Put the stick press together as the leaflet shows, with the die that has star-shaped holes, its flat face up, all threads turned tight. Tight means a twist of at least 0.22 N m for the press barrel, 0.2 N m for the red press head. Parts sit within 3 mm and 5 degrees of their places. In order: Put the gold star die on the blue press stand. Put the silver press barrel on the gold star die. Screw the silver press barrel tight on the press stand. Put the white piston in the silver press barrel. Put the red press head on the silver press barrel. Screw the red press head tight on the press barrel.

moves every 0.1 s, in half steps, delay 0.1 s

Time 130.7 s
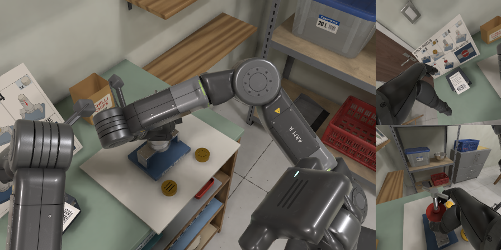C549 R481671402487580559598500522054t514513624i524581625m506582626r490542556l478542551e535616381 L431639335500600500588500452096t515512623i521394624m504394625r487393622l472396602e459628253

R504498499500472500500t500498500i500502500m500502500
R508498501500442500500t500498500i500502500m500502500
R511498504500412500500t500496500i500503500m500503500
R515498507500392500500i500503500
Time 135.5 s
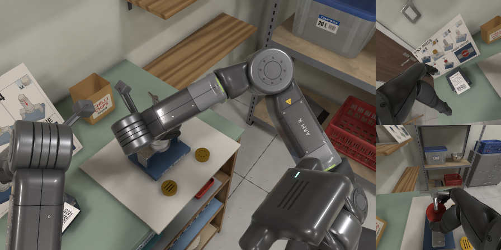C549 R481671402475580555591500541053t514513624i524581625m506581625r490542556l478542551e540615387 L431639335500600500588500452096t515512623i521394624m504394625r487393622l472396602e459628254

R499496496
hold
hold
Rt503513499i499493500m500493499
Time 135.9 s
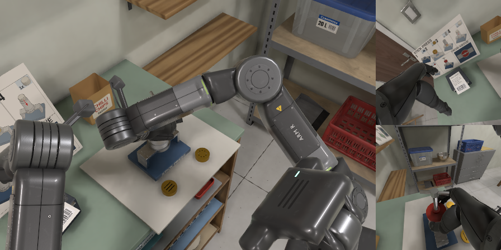C549 R481671402484580558597500526053t514513624i524581625m506581625r490542556l478542551e536616383 L431639335500600500588500452096t515512623i521394624m504394625r487393622l472396602e459628253

Rt501505500i500497500m500497500
Rt500499500i500501500m500501500
R501498498500494500500t500499500m500501500
R504498499500472500500t500498500i500501500m500502500
R508498501500446500500t500497500i500502500m500502500
R511498504500416500500t500496500i500503500m500503500
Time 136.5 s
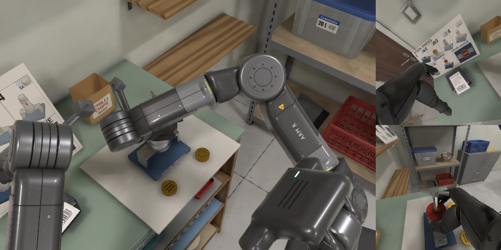C549 R481671402478580556593500537058t514511624i524584625m506584626r490542556l478542551e537615384 L431639334500600500588500452096t515512623i521394624m504394625r487393622l472396602e459628253

R512498508500396500500
R512498508498384499500i500501500m500501500r500500501l500500501e634520599
R510498509498382499500r500500503l500498503e642572620
R507498511499382502500r500499504l501497504e649612623
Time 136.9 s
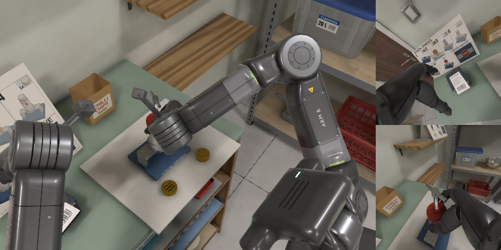C549 R481671402448580529549500587064t514508624i524586625m506586626r490542556l478542551e557613396 L431639334500600500588500452096t515512623i521394624m504394625r487393622l472396602e459628253

R506498515499384502500i499500500r500498507l500499503
R502496513500390500500r500499504l500500502
R501498511500392500500t501500500r500500504l500500502
R497498510500400500500r500500502
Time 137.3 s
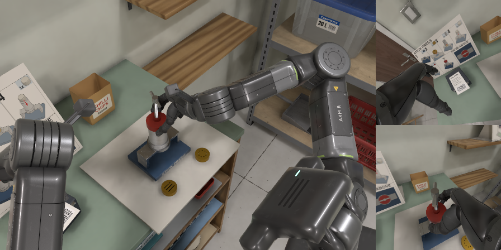C549 R482671403443581486477501597064t514508624i524586625m506586626r490541563l478540555e585633415 L431639335500600500588500452096t515512623i521394624m504394625r487393622l472396602e459628253

R495498509499410502500r500500502l500500502
R493498508499418502500r500500502l500500502
R494498506499422502500r500500502
R492496506498422499500e472524510
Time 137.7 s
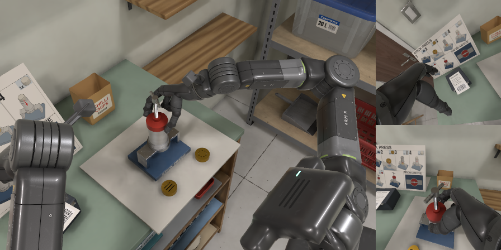C549 R482671403460581456426500568064t515508624i523586625m506586626r490541565l478540558e596646419 L431639335500600500588500452096t515512623i521394624m504394625r487393622l472396602e459628253

R492496504497426501500l501500501e454528512
R492496499499436502500
R496496499499452502500
R499496496499472502500l500499501
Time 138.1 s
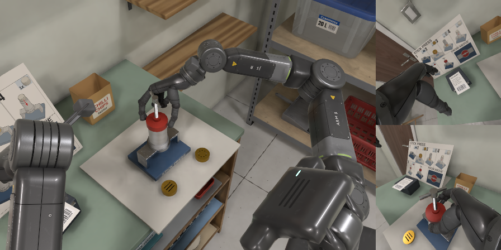C549 R481671404483580442404500529064t515508624i523586625m506586626r490541566l479540559e590650421 L431639335500600500588500452096t515512623i521394624m504394625r487393622l472396602e459628253

hold
R501498496
hold
Rt500501500i500499500m500498500
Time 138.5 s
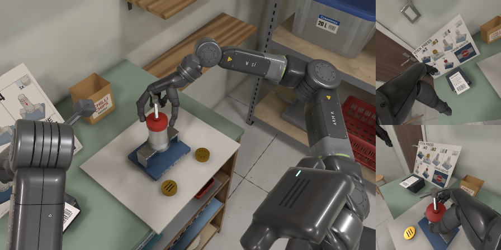C549 R481671404487580441402500521064t515508624i523586625m506586626r490541566l478539560e587651421 L431639335500600500588500452096t515512623i521394624m504394625r487393622l472396602e459628253

Rt500505500i500495500m500495500
hold
R501498496503502499500i500495500m500495500
Rt500499500i500495500m500494500
R501496496500506500500t500504500i500498500m500498499
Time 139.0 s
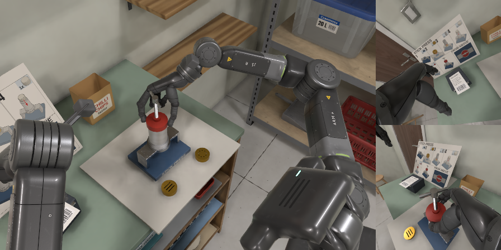C549 R481671404487580441402500521057t515511625i523582625m506582626r490541566l478539560e587651421 L431639335500600500588500452096t515512623i521394624m504394625r487393622l472396602e459628253

R503496497500512500500t500510499i500496499m500495498r500500497l501501498
R506498496500530500500t501517498i500494499m500493498
R508498496500550500500t502517498l501500497
R508498494500568500500t502517498i499491499m500491498r500500497l500500497
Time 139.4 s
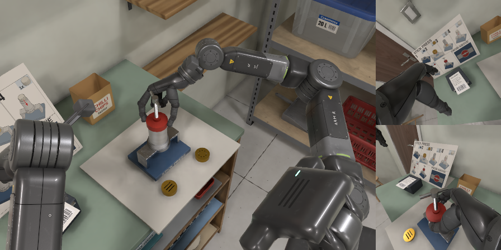C549 R481671404483580443405501530054t515512624i524581625m506581625r490541564l479540558e589651421 L431639335500600500588500452096t515512623i521394624m504394625r487393622l472396602e459628253

R509498492500576500500
R507498492500580500500r500500497l500500498
R508498490500584500500r500500497l501501498
R506496489500588500500
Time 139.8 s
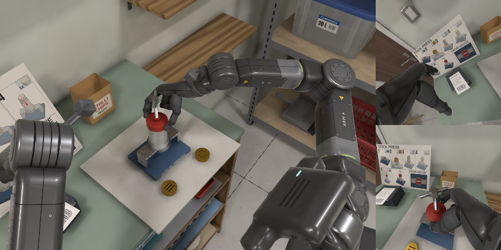C549 R481671403459580457428501570053t515513624i524581625m506581625r490541561l479540555e596649420 L431639335500600500588500452096t515512623i521394624m504394625r487393622l472396602e459628253

R504496487500598500500r500501497l500501498
R502496486500606500500e393426480
R501496484500612500500m500491499r499501498l500500498e363412461
R499496485501616498500e344412443
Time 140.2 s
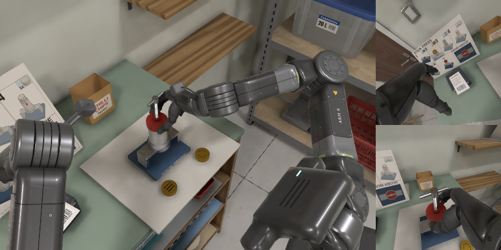C549 R482671403441580488482501598053t515513624i524581625m506581625r490541558l479541553e585640418 L431639335500600500588500452096t515512623i521394624m504394625r487393622l472396602e459628253

R497498484501616498500e344406417
R495498484501614498500t503517498r500501499l500501499e354398387
R494496485501612498500e371408374
R493496489501604498500e386444385
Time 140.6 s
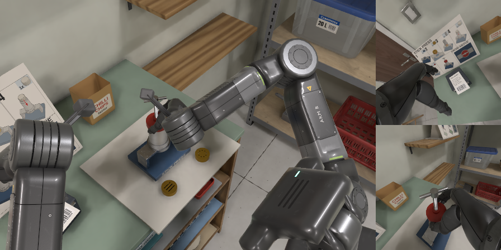C549 R482671402449580532553501585053t514513624i524580625m506581625r490542557l479541552e558622404 L431639335500600500588500452096t515512623i521394624m504394625r487393622l472396602e459628254

R492496491501588498500e407484417
R494496494500568500500e429496435
R497498495498544499500e454498453
R499496496498522499500
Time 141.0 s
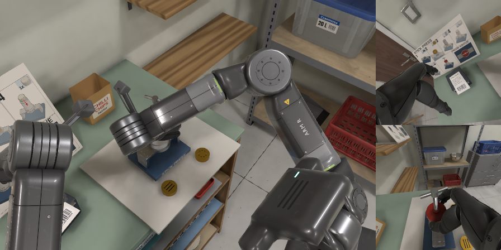C549 R481671402476580555591500541053t514513624i524581625m506581626r490542556l478542551e540615387 L431639335500600500588500452096t515512623i521394624m504394625r487393622l472396602e459628253

Rt504517498r500501499
hold
hold
hold
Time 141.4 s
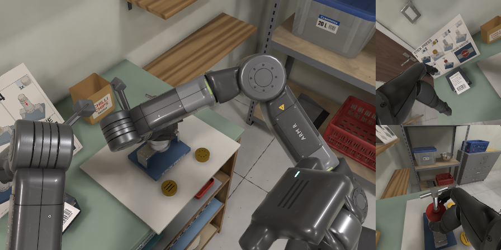C549 R481671402481580557595500532053t515512624i524581625m506581626r490543556l478542551e537615383 L431639335500600500588500452096t515512623i521394624m504394625r487393622l472396602e459628253

R501496498
Rt501508499i499496500m500495499
Rt500499500i500499500m500499500
Ri500501500m500501500
R501496498501498503500t500498500i500501500m500502500
R503496499501486503500t500498500i500502500m500502500
R506498500500462500500t500497500i500502500m500502500
R510498503498434499500t500497500i500503500m500503500
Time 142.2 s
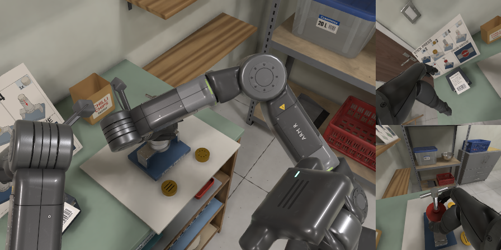C549 R481671402479580557594500534058t515510624i524583625m506584626r490543556l478542551e538614384 L431639335500600500588500452096t515512623i521394624m504394625r487393622l472396602e459628253

R513498506500410500500i500503500m500503500
R512498508500396500500i500501500r500499501l500500501e619512587
R510500508500390500500m500501500r500498504l500499504e627556613
R507500511498390499500m500499500l500499503e635596622
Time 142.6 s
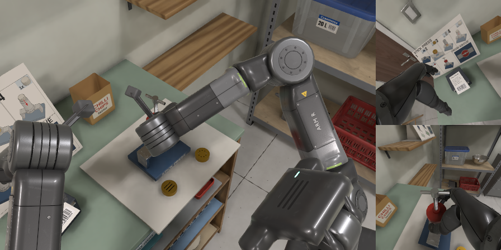C549 R481671402454580538564500577064t515508624i524586625m506587626r490543556l478542551e555612394 L431639334500600500588500452096t515512623i521394624m504394625r487393622l472396602e459628253

R506496515500390500500r500498507l501498505
R504498512500392500500r500499505l500499503e638616581
R501496511501392503500r500500504l500500503e626616558
R499498510500398500500r500500502l500500502e596598536
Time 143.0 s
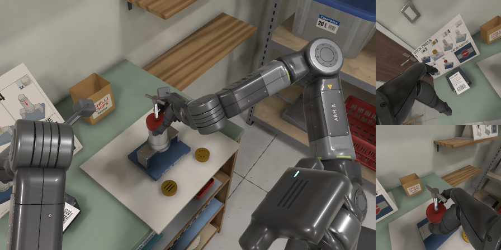C549 R482671403441581497496501600064t515507624i524586625m506586626r490540563l478540556e581630414 L431639335500600500588500452096t515512623i521394624m504394625r487393622l472396602e459628254

R497498510500406500500r500500502e566570517
R494496506497414501500e539544509
R494498506497420501500l501500501
R492496506499420502500r500500501
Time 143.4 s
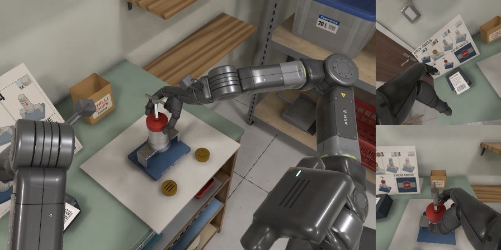C549 R482671403452581466443501582064t515507624i524586625m506586626r490540565l478540558e596645419 L431639335500600500588500452096t515512623i521394624m504394625r487393622l472396602e459628253

R492496504499426502500e469530511
R493496502499438502500l500499501
R496498499499458502500
R499496497
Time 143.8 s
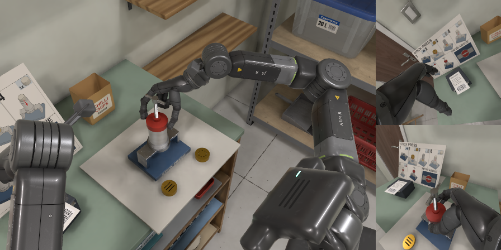C549 R481671404476580445409501541064t515507624i524586625m506586626r490540566l479539559e592650420 L431639335500600500588500452096t515512623i521394624m504394625r487393622l472396602e459629253

R501498496500494500500
hold
hold
hold
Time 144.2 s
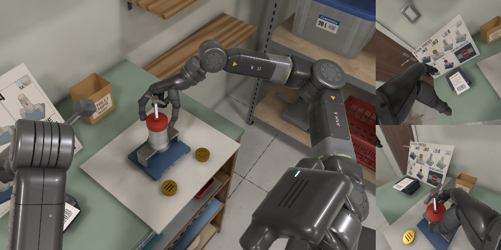C549 R481671404481580443405500532064t515507624i524586625m506586626r490540566l479539560e590651421 L432639335500600500588500452096t515512623i521394624m504394625r487393622l472396602e459628253

hold
Rt500506500i500495500m500495499
hold
R501496496500502500500i500495500m500495500
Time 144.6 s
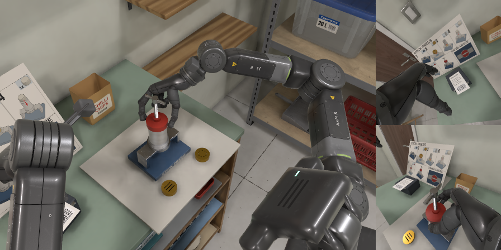C549 R481671404481580443405500532062t515508624i524585625m506585626r490540566l479539560e590651421 L431639335500600500588500452096t515512623i521394624m504394625r487393622l472396602e459628253

Rt500499500i500495500m500499500
R503496499500508500500t500504500i500498500m500498500
R503496497500514500500t501514499i499494500m500494499r500500497l500501498
R506498496500530500500t502525497i499490499m500490498l501500497
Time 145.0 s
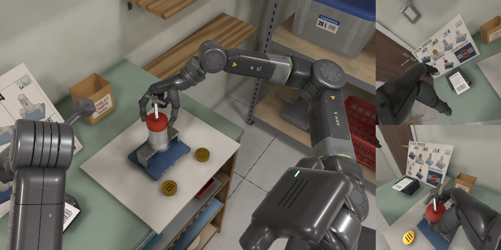C549 R481671404480580443406500534057t515510624i524581625m506582625r490540566l479539560e591651421 L431639335500600500588500452096t515512623i521394624m504394625r487393622l472396602e459628253

R506498496500548500500t503526496i499488499m500489498r500500497
R508498494501566498500t503526495i499487498m500487497r500500497l501501497
R507498492501576498500i498486498r500500497l501501497e515474492
R508498490500584500500r500500497
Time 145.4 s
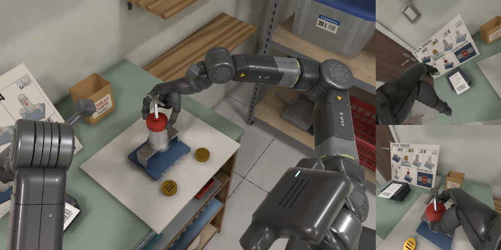C549 R481671403466580451419501558053t515513624i524581625m506581625r490540563l479539556e595650420 L432639335500600500588500452096t515512623i521394624m504394625r487393622l472396602e459628253

R506498489500588500500r500500497l500500498
R504496489500590500500
R504496489500586500500r500501497l500500498
R501496490501574503500e420438480
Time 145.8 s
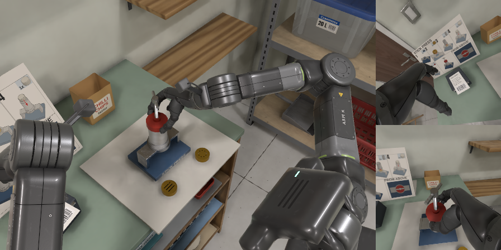C549 R482671403445580477463501593053t514513624i524581625m506581625r491540559l479540554e591642418 L431639335500600500588500452096t515512623i521394624m504394625r487393622l472396602e459629254

R501496492500558500500
R501496492500546500500t504525495r499501499l500501499
R500496494498540499500
R500496494500540500500
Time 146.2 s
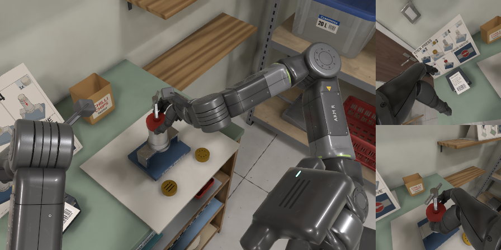C549 R482671403440580502503500600053t514513624i524580625m506581625r490541557l479540552e578633415 L431639335500600500588500452096t515512623i521394624m504394625r487393622l472396602e459628253

R500496494500540500500r500501499l500501499
R500496494500538500500
R500496494500538500500
R500496494500538500500e445474467
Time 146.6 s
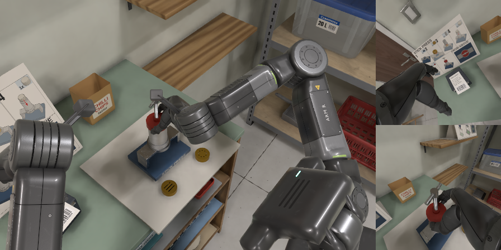C549 R482671402442580517528500596053t513513624i524580625m506581625r490542556l478541551e568628411 L431639335500600500588500452096t515512623i521394624m504394625r487393622l472396602e459628253

R499496491501540498500t507526496r500501500e448462460
R500496494501534498500e457462458
R500496494500526500500
R501496496500518500500e478484478
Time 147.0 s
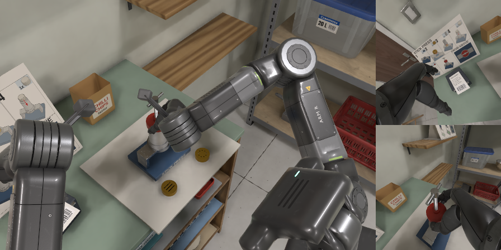C549 R481671402448580530550500587052t513514624i524580625m506581625r490543556l478542551e559622405 L431639335500600500588500452096t515512623i521394624m504394625r487393622l472396602e459628253

R501496496500516500500
R501496496500514500500t509525496e481486481
R501498496500514500500
R501496496500514500500e481488481
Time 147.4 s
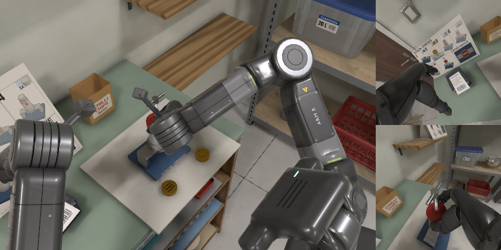C549 R481671402451580535559501581052t513513624i524580626m506581625r490543556l478542551e556620401 L431639335500600500588500452096t515512623i521394624m504394625r487393622l472396602e459628253

R501498498500500500500 L503498497
hold
R503496499t511525496m499486497
hold
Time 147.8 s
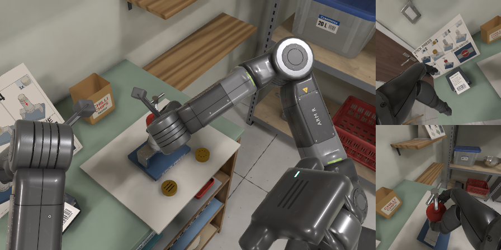C549 R481671402452580535559501581052t513514624i525580626m506581625r490543556l478542551e556618400 L431639335500600500588500452096t515512623i521394624m504394625r487393622l472396602e459628253

L499498497
Rt509524496m499487497
Rt505512499i499494499m500494499
Rt500499500i500501500m501500500
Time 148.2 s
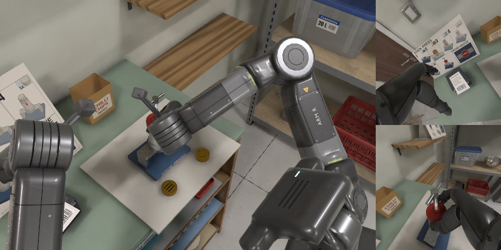C549 R481671402452580535559501581053t513513624i525581626m506581625r490543556l478542551e556618400 L431639335500600500588500452096t515512623i521394624m504394625r487393622l472396602e459628253

Rm500501500
Rt501498500i500502500m500501500
R504492495t501498500i500502500m500502500
R509484490500502500500t501497500i500503500m500503500
R520468485t501492500i500508500m500509500r500498504l500499501
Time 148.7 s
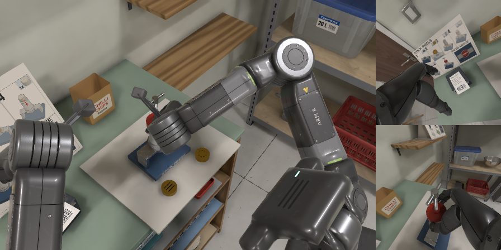C549 R481671402452580535560501580058t513511624i525583626m506583626r490543556l478542551e556618400 L431639335500600500588500452096t515512623i521394624m504394625r487393622l472396602e459628253

R530454478t501489500i499511500m500511500r500499504l501498505
R541440471m500508500r500497504l500499504
R549432466t501495500i499504500r500499505l500499503
R552426462r500499505l501498503
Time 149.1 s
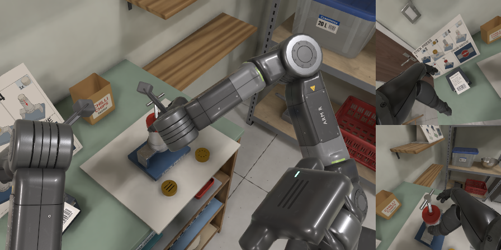C549 R486663398452580535560501580078t514501624i524594626m506594626r490541560l479540554e560615399 L431639335500600500588500452096t515512623i521394624m504394625r487393622l472396602e459628253

R555426461l501498503
R547436465
R536454474r500500502
R520474485l500501501e514484490
